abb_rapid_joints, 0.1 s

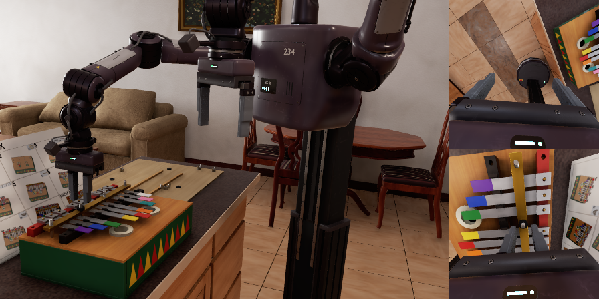R joints 93 26 -114 62 -70 12 96, 603 -218 164, 0 0 -100, 53 -84 0, 28. L joints 144 32 -131 104 -72 40 152, 478 187 411, 0 0 -100, 0 -100 0, 110. Torso joints 920. Base. Camera 956 774 548, -62 -75 -24, -78 63 5
T_ROB_R: MoveAbsJ [92.9,25.8,-114.1,62.3,-70.4,12.3,95.8], vmax, fine, tool0;
T_ROB_R: g_MoveTo 27.9;
T_ROB_L: MoveAbsJ [143.7,31.6,-131.5,104.0,-71.6,40.2,152.4], vmax, fine, tool0;
T_ROB_L: g_MoveTo 110.0;
Set_torso [919.6];
Set_base [0.0,0.0,0.0];

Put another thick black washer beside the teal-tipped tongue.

T_ROB_R: MoveAbsJ [95.5,33.6,-113.0,72.4,-72.0,10.0,97.1], vmax, fine, tool0;
T_ROB_L: MoveAbsJ [143.7,31.6,-131.4,104.2,-71.5,40.1,152.6], vmax, fine, tool0;
Set_base [0.1,0.0,0.0];
